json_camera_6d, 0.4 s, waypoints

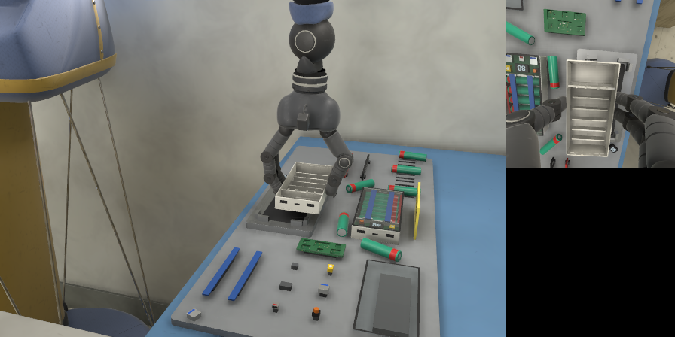R 97 27 940, 0 93 38, -96 -11 26, 75, tips 0 -49 176, 15 48 178, -15 48 178. Base. Camera 433, 0 -93 -36
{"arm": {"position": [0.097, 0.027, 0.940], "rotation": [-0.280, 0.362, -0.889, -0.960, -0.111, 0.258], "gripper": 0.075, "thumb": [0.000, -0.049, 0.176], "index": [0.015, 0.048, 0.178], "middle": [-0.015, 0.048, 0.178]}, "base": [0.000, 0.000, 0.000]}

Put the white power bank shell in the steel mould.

{"arm": {"position": [0.095, 0.032, 0.928], "rotation": [-0.286, 0.352, -0.891, -0.958, -0.118, 0.261], "gripper": 0.060, "thumb": [0.000, -0.037, 0.175], "index": [0.015, 0.038, 0.177], "middle": [-0.015, 0.038, 0.177]}, "base": [0.000, 0.000, 0.000]}
